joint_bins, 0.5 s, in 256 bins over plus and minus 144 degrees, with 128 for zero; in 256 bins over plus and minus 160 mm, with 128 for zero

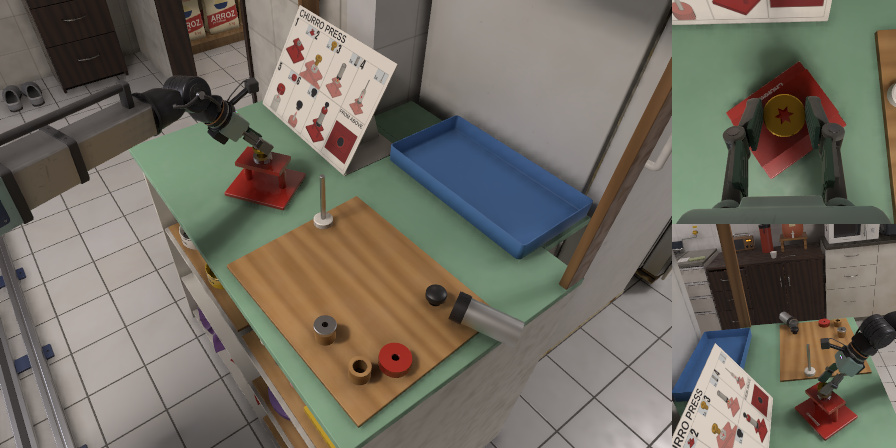R joints -19 86 87 136 -15 -50 -155, 836 228 136, 63 1 -77, 2 -100 0, 41. Torso joints 664. Base. Camera 415 -660 833, 41 58 -71, 81 -58 0

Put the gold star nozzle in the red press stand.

128 127 129 128 128 129 128 73 128 128 128 128
